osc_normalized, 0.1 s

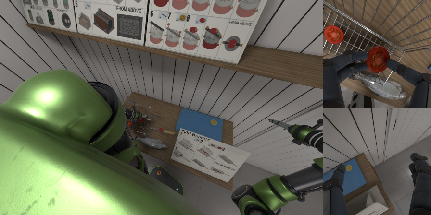R 626 -321 1332, 66 -11 -74, -17 -99 0, 126, tips 0 -75 146, 12 74 147, -12 74 147. L 330 449 1028, 27 7 -96, 72 -68 15, 32, tips 0 25 129, 12 -24 130, -12 -24 130. Base. Camera 91 43 1822, 46 35 -82, 60 -80 0

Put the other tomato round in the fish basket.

[0.000, 0.000, 0.000, 0.000, 0.000, 0.000, -1.00, 0.000, 0.000, 0.000, 0.000, 0.000, 0.000, 0.000, 0.000, 0.000, -0.049, 0.058, -0.041, -0.014, 0.064, -0.008, 0.72, 0.000, 0.000, 0.000, 0.000, 0.000, 0.000, 0.000, 0.000, 0.000, 0.000, 0.000, 0.000]
